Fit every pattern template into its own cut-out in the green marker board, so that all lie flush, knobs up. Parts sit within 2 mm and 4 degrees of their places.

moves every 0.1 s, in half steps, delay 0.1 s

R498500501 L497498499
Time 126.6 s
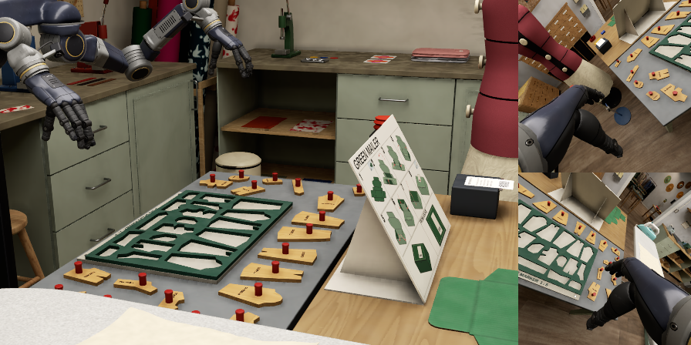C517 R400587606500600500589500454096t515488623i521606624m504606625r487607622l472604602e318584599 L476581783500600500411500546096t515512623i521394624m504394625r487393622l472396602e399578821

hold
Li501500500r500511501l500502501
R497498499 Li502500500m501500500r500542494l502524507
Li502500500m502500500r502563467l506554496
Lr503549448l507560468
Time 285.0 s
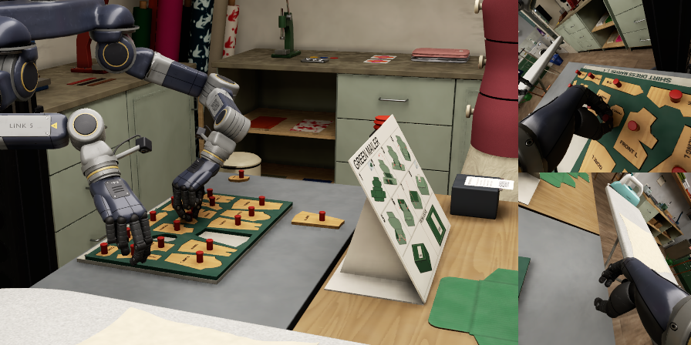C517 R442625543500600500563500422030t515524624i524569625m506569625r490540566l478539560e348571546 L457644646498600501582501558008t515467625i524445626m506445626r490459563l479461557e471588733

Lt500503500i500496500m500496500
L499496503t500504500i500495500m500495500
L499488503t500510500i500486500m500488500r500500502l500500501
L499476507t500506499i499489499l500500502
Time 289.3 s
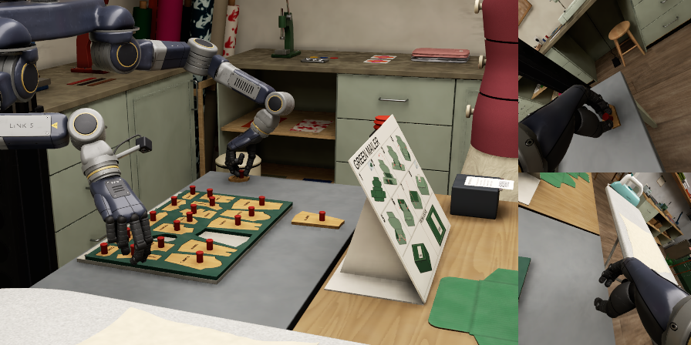C517 R442625543500600500563500422030t515524624i524569625m506569625r490540566l478539560e348572546 L486647740499600500598501481007t515465625i524442626m506443626r490460566l478461560e455567770

hold
L498498501r500500498l500500498
L496488495499494498500i499502500r500500498
L493476483499486498500
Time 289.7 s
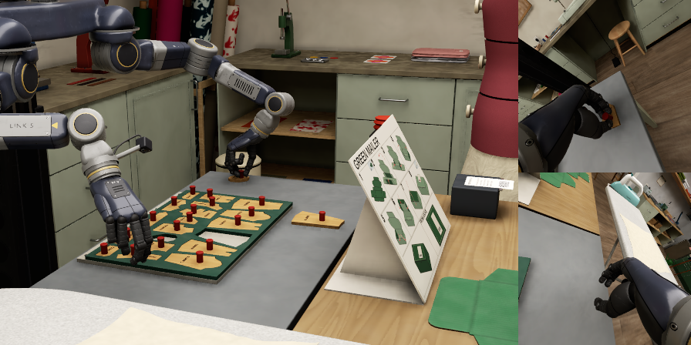C517 R442625543500600500563500422030t515524624i524569625m506569625r490540566l478539560e348572546 L486647740499600500598501481008t515464624i524441625m506443625r490460564l479461558e455567770

L483462459500470500500e497490503
L474454433500450500500e490492508
L467456410500434500500e487504510
L462464399500426500500e480510515
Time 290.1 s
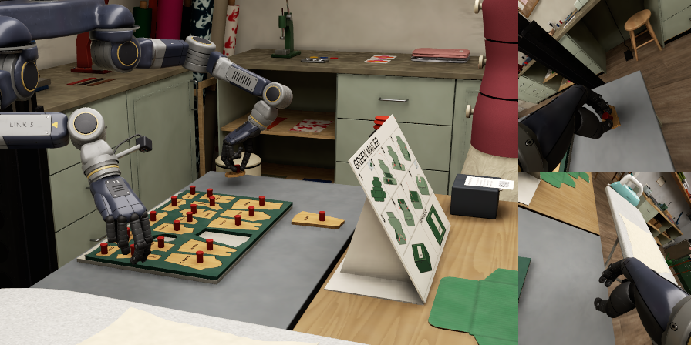C517 R442625543500600500563500422030t515524624i524569625m506569625r490540566l478539560e348571546 L483639732500600500600500504008t515464624i524440626m506442625r490460563l478461557e454565772

L461476395500422500500e478520514
R498498501 L460490393498422501500e472526516
L459498391498420501500e473526513
L460500393497422499500e478522509
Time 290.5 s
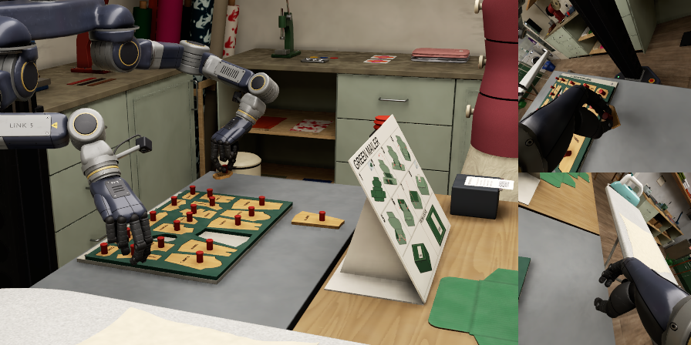C517 R442625543500600500563500422030t515524624i524569625m506569625r490540566l478539560e348571546 L475634709500600501582499557008t515464624i523440626m506442625r490460563l478461557e449569775

L463500401497426499500e482518508
L467500410497432499500e491510504
L469500420499440498500
L472500427499446498500
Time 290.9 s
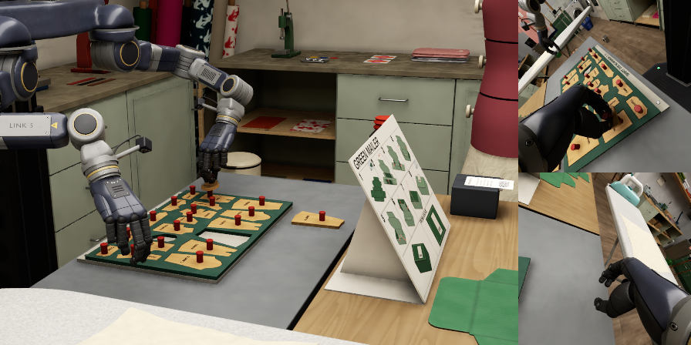C517 R442625543500600500563500422030t515524624i524569625m506569625r490540566l478539560e348572546 L468634687500600501540499592008t515464624i523440626m506442625r490460563l478461557e446572776

L475500430497448499500
L475500435497452499500
L474498437499454498500
L474498437500454500500
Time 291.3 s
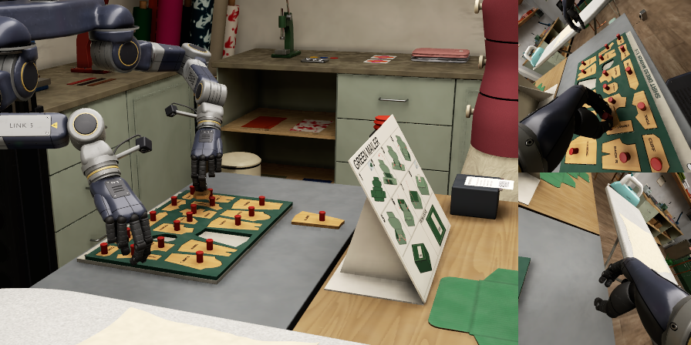C517 R442625543500600500563500422030t515524624i524569625m506569625r490540566l478539560e348571546 L462635672500600501503499600008t515464624i523440626m506442625r490460563l478461557e451571773

L475500435498452501500
L476500432497450499500
L474498426498444496500
L471496421498440494500
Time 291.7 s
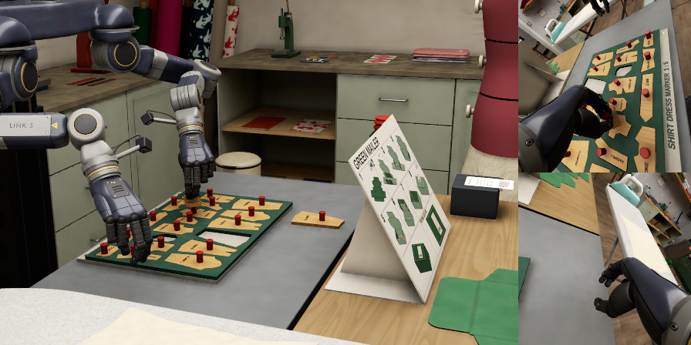C517 R442625543500600500563500422030t515524624i524569625m506569625r490540566l478539560e348571546 L457635657499600500468499595008t515464624i523440626m506442625r490460563l478461557e458585760

L471496421497440493500e503602351
L473498425497444493500e473602347
L473500429499446492500e451590351
L472504434499446492500e458554357
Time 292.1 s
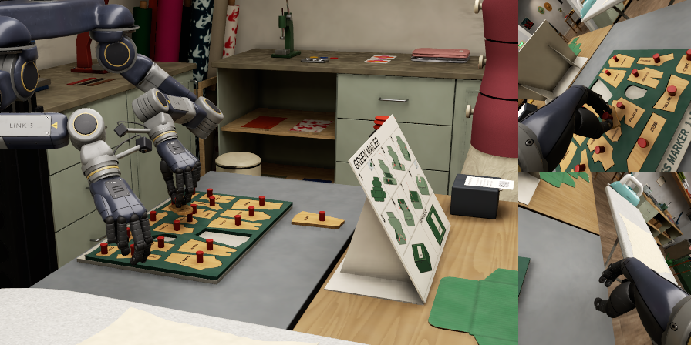C517 R442625543500600500563500422030t515524624i524569625m506569625r490540566l478539560e348571546 L451634640503600499431503573008t515464624i523440626m506442625r490460563l478461557e458608730

L472504434497446493500e474518364
L474508437494452492500e479502381
L476520447495460489500
L480526463495472489500
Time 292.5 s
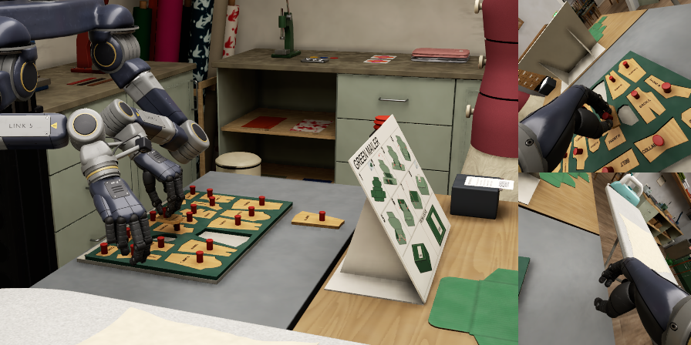C517 R442625543500600500563500422030t515524624i524569625m506569625r490540566l478539560e348571546 L445635625509600500409508540008t515464624i523440626m506442625r490460563l478461557e451615701

L489524483497486493500
L497516497
hold
hold
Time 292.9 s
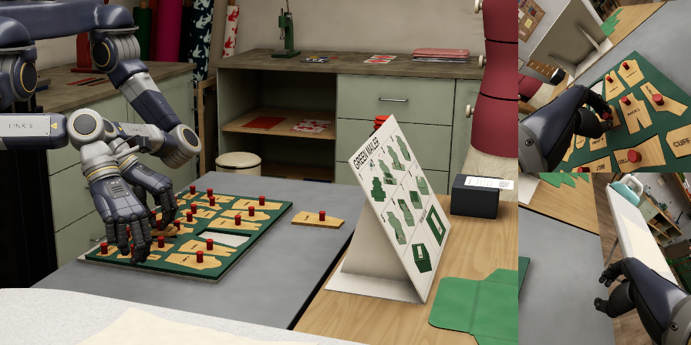C517 R442625543500600500563500422030t515524624i524569625m506569625r490540566l478539560e348571546 L443640620515599500405514528008t515464624i523440626m506442625r490460563l478461557e447615693

L498500501
hold
L497500503497502497500
L495504509492506490500
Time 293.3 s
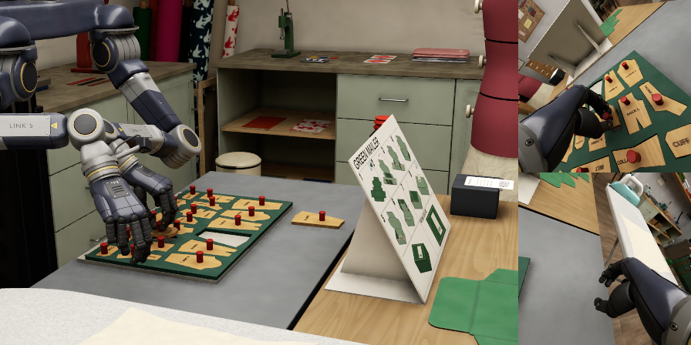C517 R442625543500600500563500422030t515524624i524569625m506569625r490540566l478539560e348571546 L443640620514599499405514528008t515464624i523440626m506442625r490460563l478461557e447615693

L493508509491506489500
L496510506495504493500
L496508502
L494504500
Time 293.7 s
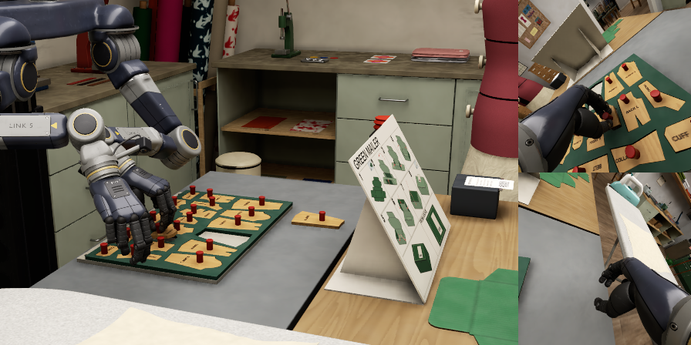C517 R442625543500600500563500422030t515524624i524569625m506569625r490540566l478539560e348571546 L443642621520598494407521530008t515464624i523440626m506442625r490460563l478461557e447617697

L492504501500500504500
L499506503500500511500
L505508502501500517500
L507508501501500519500
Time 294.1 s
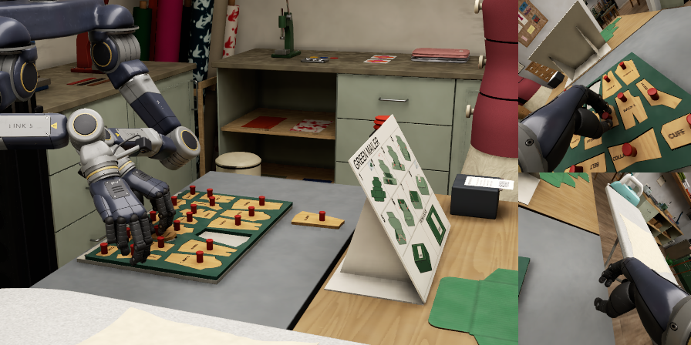C517 R442625543500600500563500422030t515524624i524569625m506569625r490540566l478539560e348571546 L442643620517598494406518530007t515464624i524440626m506442625r490460563l478461557e446617698

L505506502501500517500
Le507496506
L501500502
hold
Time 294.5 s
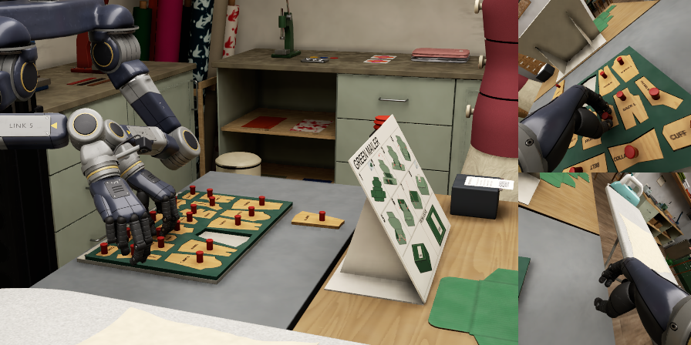C517 R442625543500600500563500422030t515524624i524569625m506569625r490540566l478539560e348571546 L443645621506600495405507530007t515464624i523440626m506442625r490460563l478461557e446618700

hold
Lt500499500
L499498503t500499500i500501500m500500501
Lt500501500i500498500m500498500
Lt500502500i500497500m500497500
Lt500504500i500496500m500496500
L501498502t500507500i500493500m500493500r500500501
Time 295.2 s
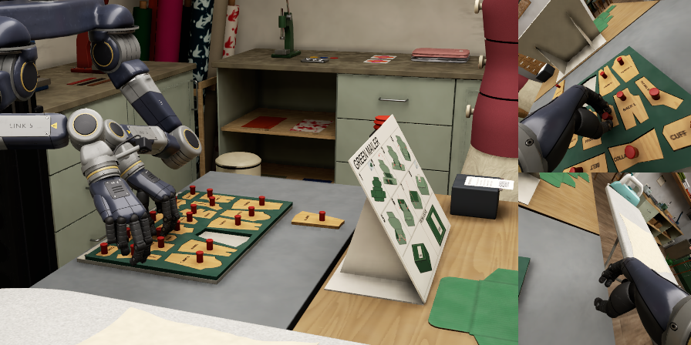C517 R442625543500600500563500422030t515524624i524569625m506569625r490540566l478539560e348571546 L443645621506600495405507531011t515465624i524439626m506441625r490460563l478461557e447617700

L508488503t500509500i500493500m500492500r500500502l500500501
L518474508500496500500l500500502
L546462518500490500500m500496500r500500502l501500502
L574458528499486503500
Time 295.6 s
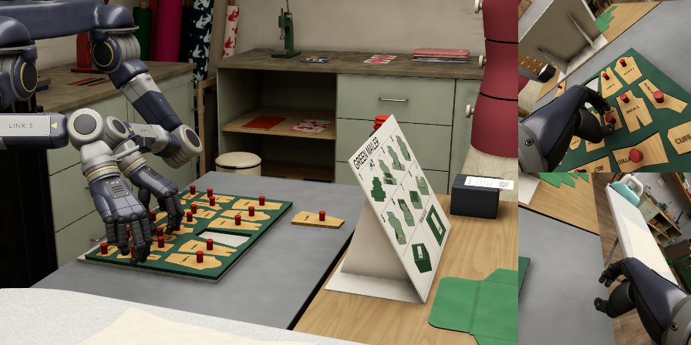C517 R442625543500600500563500422030t515524624i524569625m506569625r490540566l478539560e348571546 L445642621506600495405507529027t515474625i524431626m506432625r490460564l478461558e447617700

L599466535499480503500r500500501
L611480538501478502500e525488535
L618490540501478502500e525486535
L619496541501476502500e522486532
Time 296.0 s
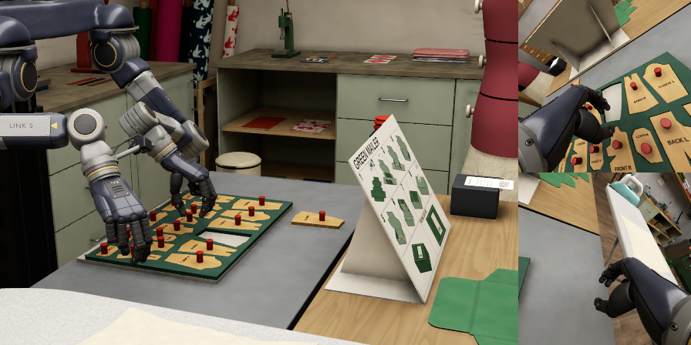C517 R442625543500600500563500422030t515524624i524569625m506569625r490540566l478539560e348571546 L465635628505600496401505516030t515475624i524431626m506430625r490460566l479461559e452614706

L616498540501476502500e521484524
L616500540501476502500e523482519
L618500540501476502500e524478512
L618498540501476502500e526474506
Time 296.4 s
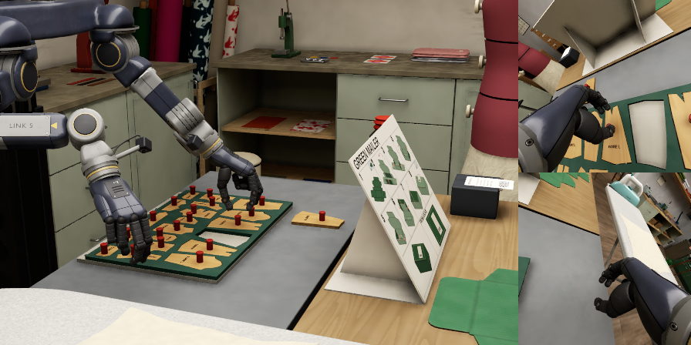C517 R442625543500600500563500422030t515524624i524569625m506569625r490540566l478539560e348571546 L491635636503600497400503498030t515475624i524431626m506430625r490460566l479461559e457611711

L618498540501476502500e528470499
L616498539501478502500e530466494
L613498537501478502500e530462488
L606500536500478500500e529462481
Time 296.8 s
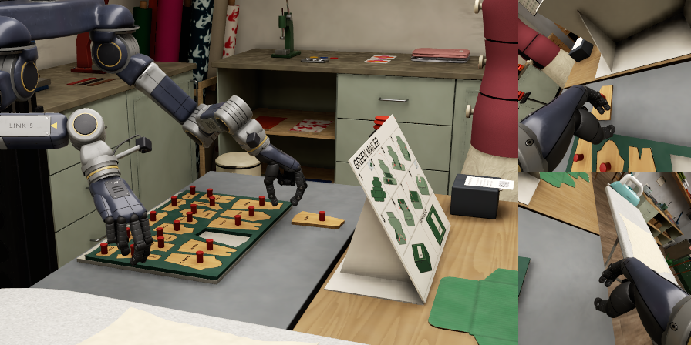C517 R442625543500600500563500422030t515524624i524569625m506569625r490540566l478539560e348571546 L517635644501600499402501481030t515475624i524431626m506430625r490460566l479461559e463604711

L583508528502484499500
L556518520502490499500
L528522510502494499500
L509520505
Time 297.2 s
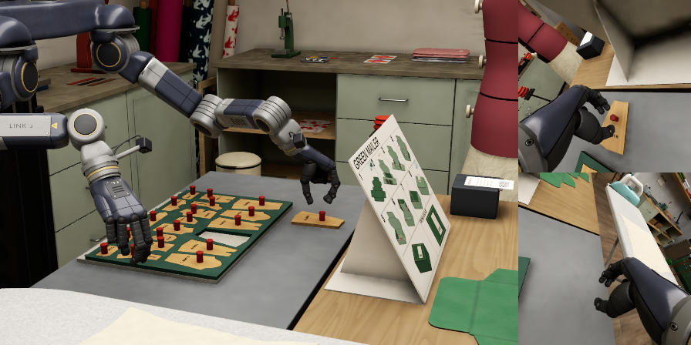C517 R442625543500600500563500422030t515524624i524569625m506569625r490540566l478539560e348571546 L536637650500600500405500468030t515475624i524431626m506430625r490460566l479461559e468598708

L501512502
hold
hold
hold
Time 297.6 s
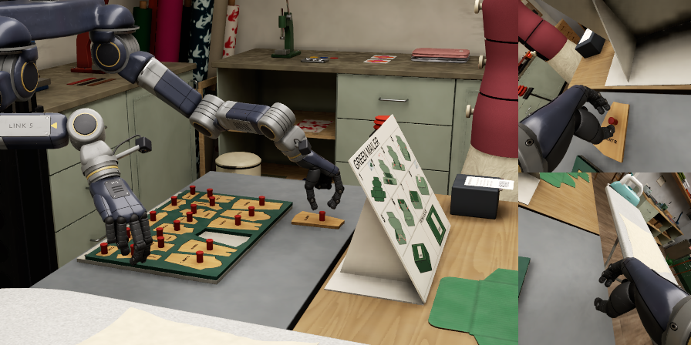C517 R442625543500600500563500422030t515524624i524569625m506569625r490540566l478539560e348571546 L538640651500600500406500467030t515475624i524431626m506430625r490460566l479461559e468598707

L497498503
Lt500495500i500506500m500504500
L497504503i500507500m500505500
L497512503t500495500i500507500m500505500
L499520503t500495500i500507500m500505500
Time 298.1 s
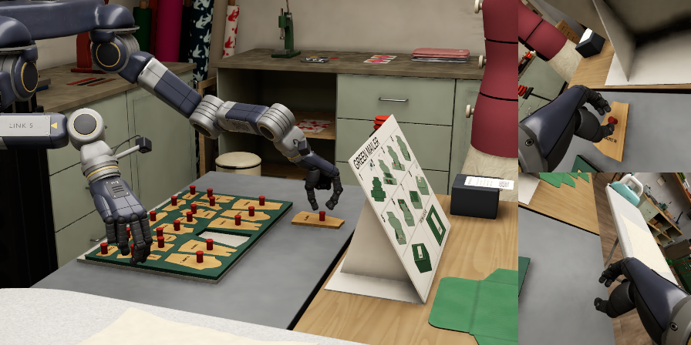C517 R442625543500600500563500422030t515524624i524569625m506569625r490540566l478539560e348571546 L537641651500600500405500467021t515471624i524436626m506434625r490460566l479461559e467599707

L499524503t500496500i500507500m500505500
L499520503t500495500i500507499m500505500
L499514503t500495500i500507499m500505500
L498508501t500501500i500501500m500505500
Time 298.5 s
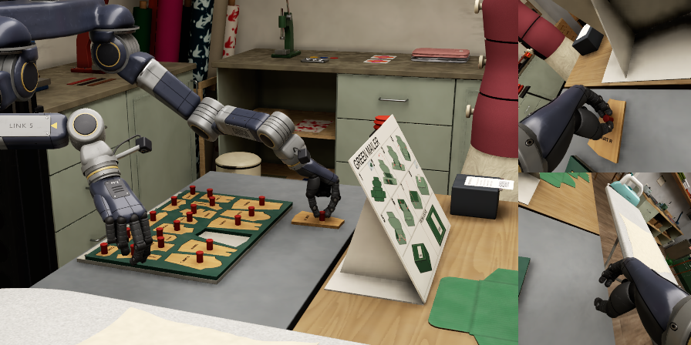C517 R442625543500600500563500422030t515524624i524569625m506569625r490540566l478539560e348571546 L537646651500600501406500467010t515467625i524444626m506440626r490460566l479461559e466600707

Lt500497499i500501499m500501499
Lt500496499r500500499l500500499
L499500503t500494498i500502499m500501499r500500498l500500498
L499500503t500496499r500500497
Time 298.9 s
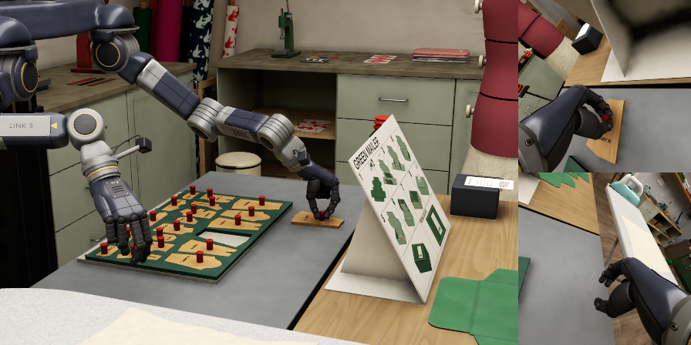C517 R442625543500600500563500422030t515524624i524569625m506569625r490540566l478539560e348571546 L537646651500600501406500467007t515465625i524446625m506441625r490460565l479461559e466600707

L499498503i499502500l500499498
L494488502498506501500
L488474498498514501500
L477458492500532500500
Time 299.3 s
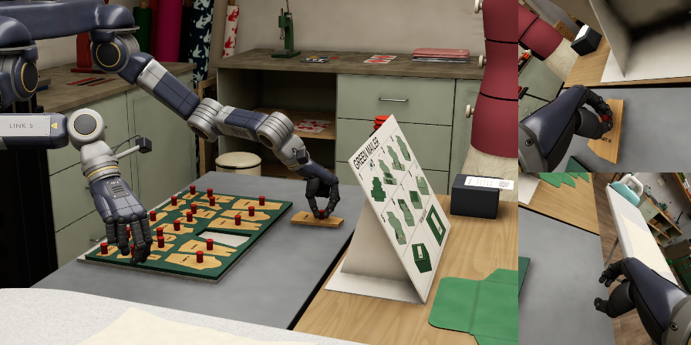C517 R442625543500600500563500422030t515524624i524569625m506569625r490540566l478539560e348571546 L537645651500600500404500470007t515465624i524446625m506441625r490460563l478460557e466601708

L463448485499554498500e498506546
L451454481500572500500e493508557
L443466478500582500500e490510554
L442482476500586500500e488510548
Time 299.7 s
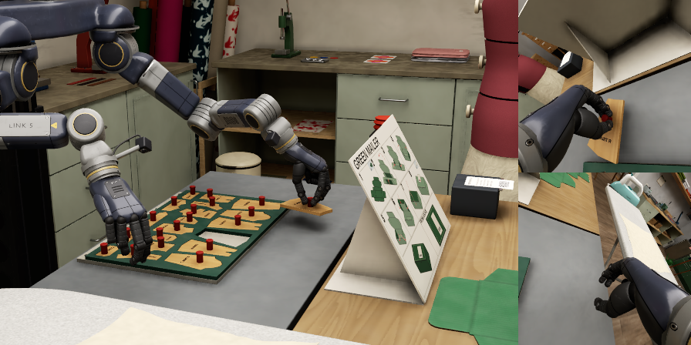C517 R442625543500600500563500422030t515524624i524569625m506569625r490540566l478539560e348571546 L528636647500600500401500514006t515465624i523446625m506441625r490460563l478460557e465602717

L442492476500586500500e489508541
L442498476498586501500e494502533
L444500474499586503500
L444500475501586502500
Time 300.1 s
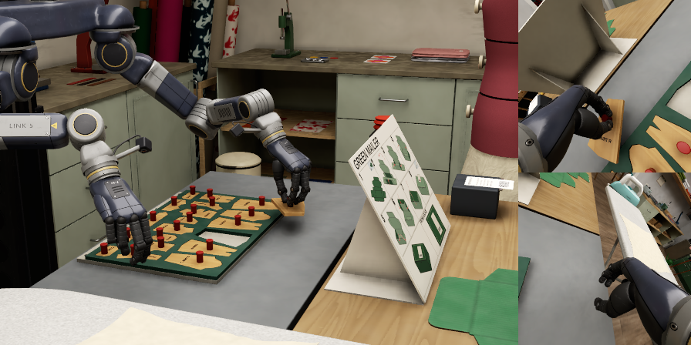C517 R442625543500600500563500422030t515524624i524569625m506569625r490540566l478539560e348572546 L516634641500600500430500571006t515465624i523446625m506441625r490460563l478460557e463604726

L442500476498586501500
L442500474498588501500
L444498474500588500500
L444498474500586500500
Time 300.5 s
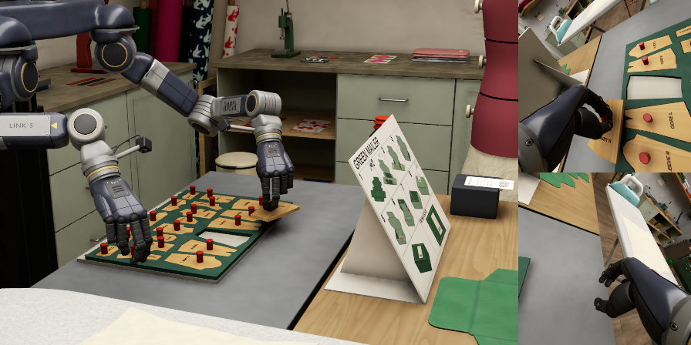C517 R442625543500600500563500422030t515524624i524569625m506569625r490540566l478539560e348571546 L503634635501600500488500599006t515465624i523446625m506441625r490460563l478460557e464602727

L442498474502586499500e527468456
L440496475505586496500
L442496474506586493500
L441496473508586492500
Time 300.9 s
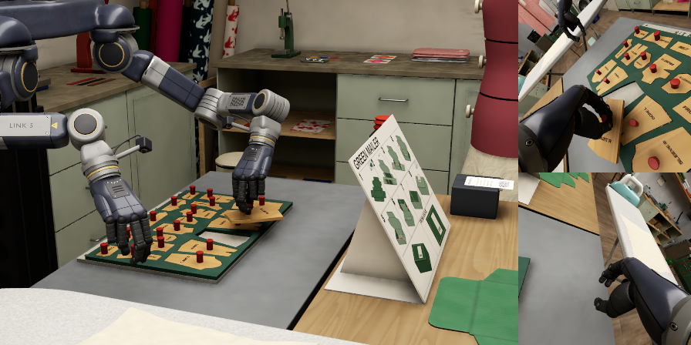C517 R442625543500600500563500422030t515524624i524569625m506569625r490540566l478539560e348571546 L491634629503600502550497586006t515465624i523446625m506441625r490460563l478460557e470596718

L442498474510586494500
L446510479510576494500e508464421
L456522482508564494500
L471526488507542495500
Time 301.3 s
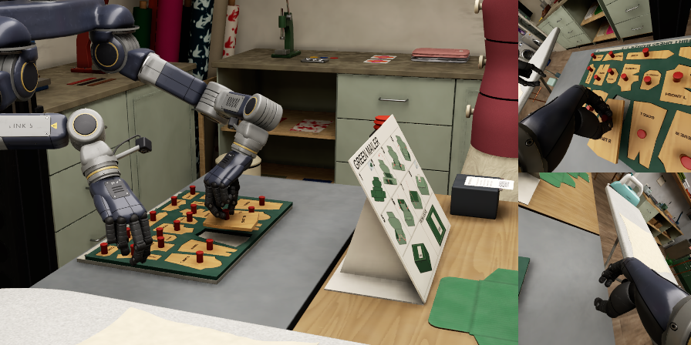C517 R442625543500600500563500422030t515524624i524569625m506569625r490540566l478539560e348571546 L479635624511599505590488542006t515465624i523446625m506441625r490460563l478460557e472588702

L483522496503520497500
L494512502502508499500
hold
hold
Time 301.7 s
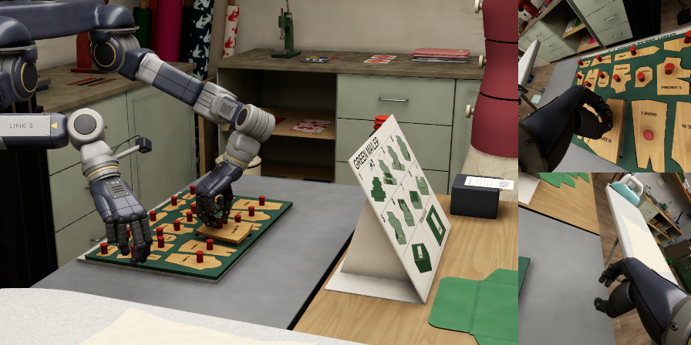C517 R442625543500600500563500422030t515524624i524569625m506569625r490540566l478539560e348571546 L476639622513599506595486527006t515465624i523446625m506441625r490460563l478460557e471587695

hold
hold
hold
L500498504
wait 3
L497502508492502497500
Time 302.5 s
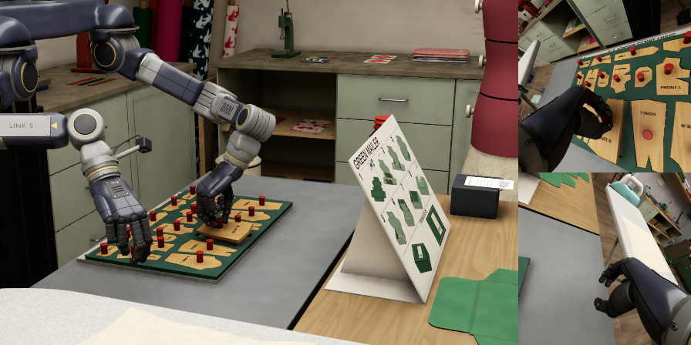C517 R442625543500600500563500422030t515524624i524569625m506569625r490540566l478539560e348571546 L476639623513599506595486527006t515465624i523446625m506441625r490460563l478460557e471587695

L496504510488506496500
L496506510490504498500
L498506505496502500500
L494506502
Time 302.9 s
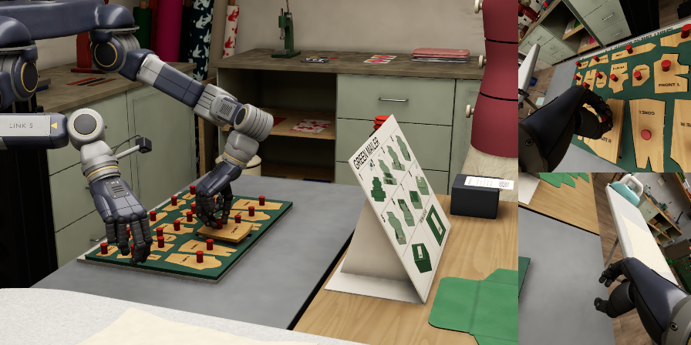C517 R442625543500600500563500422030t515524624i524569625m506569625r490540566l478539560e348571546 L476640624515599500595486526006t515465624i523446625m506441625r490460563l478460557e471590699

L491504499
L496506502496500510500
L504512505491500519500
L508514508491500519500
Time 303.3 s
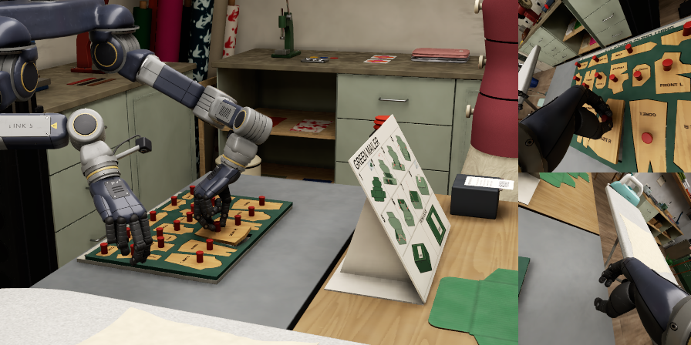C517 R442625543500600500563500422030t515524624i524569625m506569625r490540566l478539560e348571546 L475642623512599498596489526006t515465624i523447625m506441625r490460563l478460557e470591699

L505510507495500513500
L502504504
L499500503498500501500
hold
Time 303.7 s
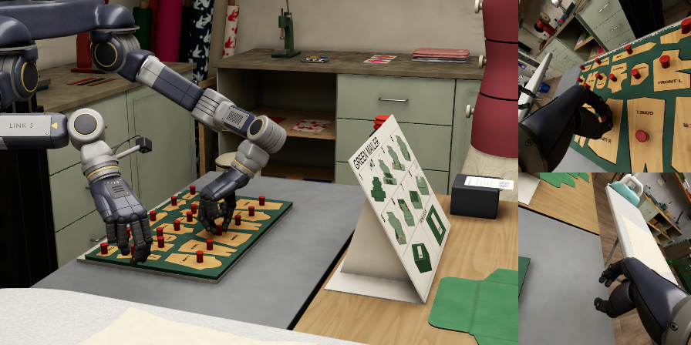C517 R442625543500600500563500422030t515524624i524569625m506569625r490540566l478539560e348571546 L476644624501600494597500526006t515465624i523447625m506441625r490460563l478460557e470592699

hold
Lt500498500m500501500
L501498502t500501500i500501500m500501500
Lt500502500i500498500m500498500
Lt500503500i500497500m500497500
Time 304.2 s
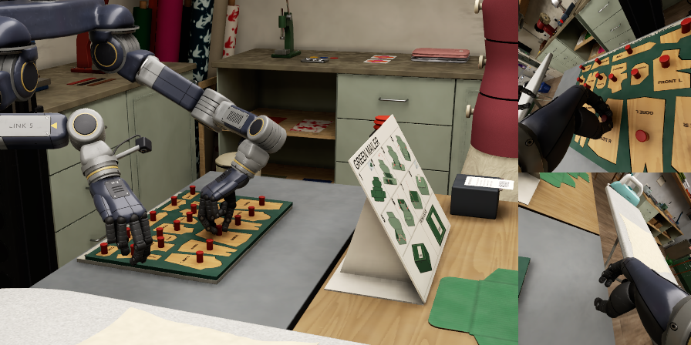C517 R442625543500600500563500422030t515524624i524569625m506569625r490540566l478539560e348571546 L476644624501600493597500526008t515466625i524447625m506441626r490460563l478460557e470592699

Lt500504500i500495500m500496500
L497496503t500507500i500489500m500493500r500500501l500500501
L493488505t500513500i500482500m500486500r500500502
L488476507t500510500m500489500l500500502
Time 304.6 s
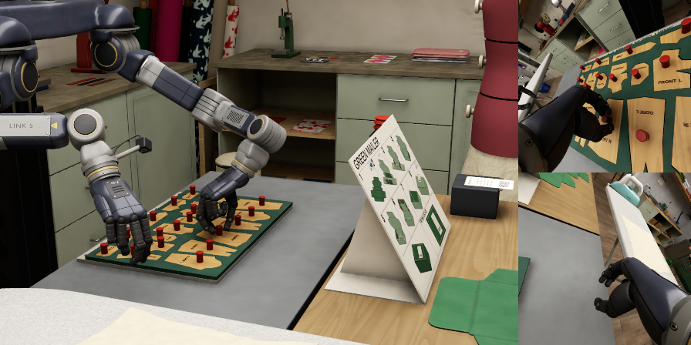C517 R442625543500600500563500422030t515524624i524569625m506569625r490540566l478539560e348571546 L476644624502600493597500526021t515473625i523438625m506434626r490460563l478460557e470592699

L474456511r500500502e509492516
L459438517503500501500
L448426521505500502500r500500501l501501501
L442422522505500502500
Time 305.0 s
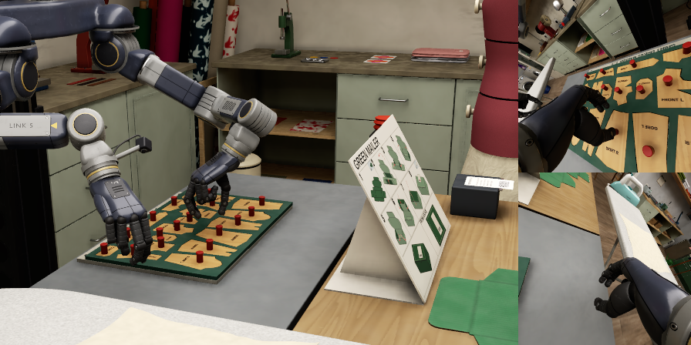C517 R442625543500600500563500422030t515524624i524569625m506569625r490540566l478539560e348571546 L470633627501600495597500526040t515481625i523426625m506425626r490460565l478460559e471591703

L444428521505500502500
L454440519507500501500e509486507
L469458513
L483478507503500501500
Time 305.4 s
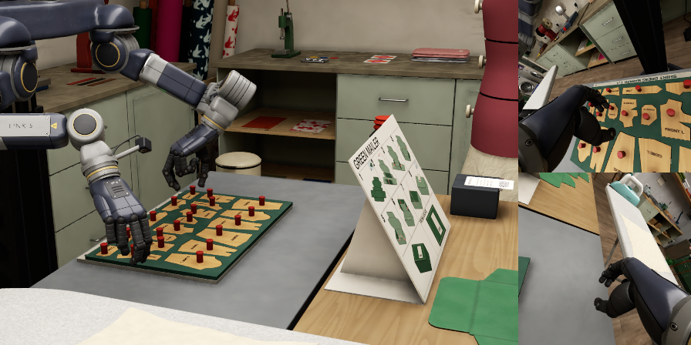C517 R442625543500600500563500422030t515524624i524569625m506569625r490540566l478539560e348572546 L459619631501600499597499526040t515481625i523426625m506425626r490460566l479461559e472590706

L493490505
hold
hold
hold
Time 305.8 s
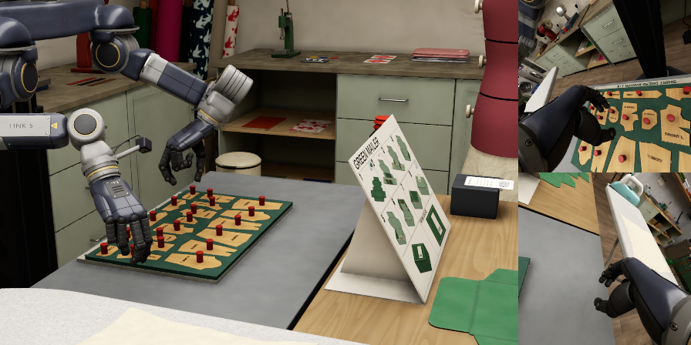C517 R442625543500600500563500422030t515524624i524569625m506569625r490540566l478539560e348572546 L458617631500600500597500526040t515481625i523426625m506425626r490460566l479461559e473589706

hold
hold
hold
hold
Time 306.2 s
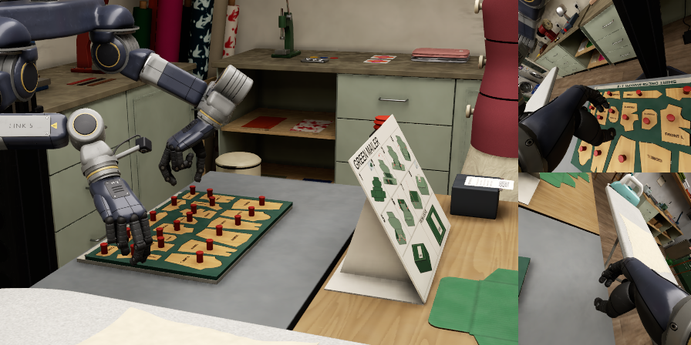C517 R442625543500600500563500422030t515524624i524569625m506569625r490540566l478539560e348572546 L458617631500600500597500526040t515481625i523426625m506425626r490460566l479461559e473589706

hold
hold
hold
hold
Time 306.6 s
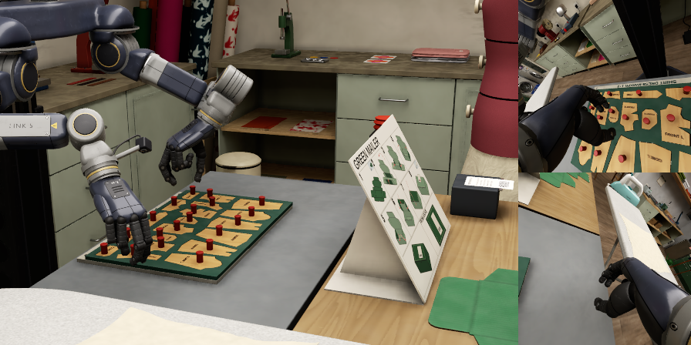C517 R442625543500600500563500422030t515524624i524569625m506569625r490540566l478539560e348572546 L458617631500600500597500526040t515481625i523426625m506425626r490460566l479461559e473589706

done
